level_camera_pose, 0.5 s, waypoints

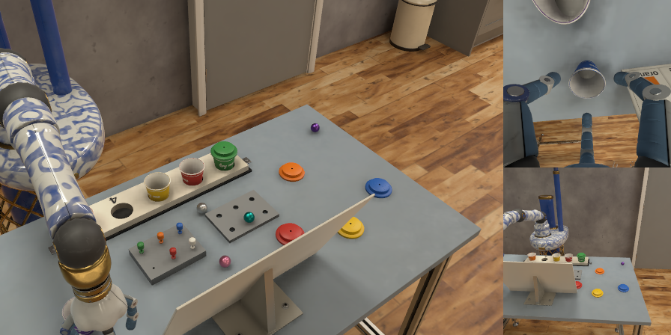R -220 858 486, 6 99 -9, 100 -6 -1, 87, tips 0 -51 146, 45 26 146, -45 26 146. Base. Camera 949, 2 66 75, 100 -4 0
R445715372506599491600494499087t500500500i500500500m500500500 B500500500

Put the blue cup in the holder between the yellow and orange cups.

R445721372506599490600494499065t500512500i489494500m511494500
